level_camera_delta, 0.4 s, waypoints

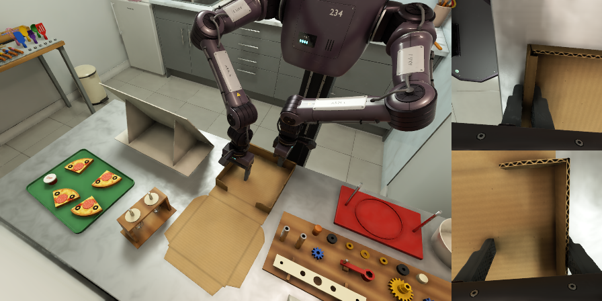R 45 734 567, -2 100 0, -83 -2 55, 79. L 228 731 616, 0 100 0, -55 0 -84, 10. Base. Camera 750, 0 73 68, 100 0 0

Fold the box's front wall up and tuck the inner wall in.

R499506503502499502499 L500504500501500499512 B500500500
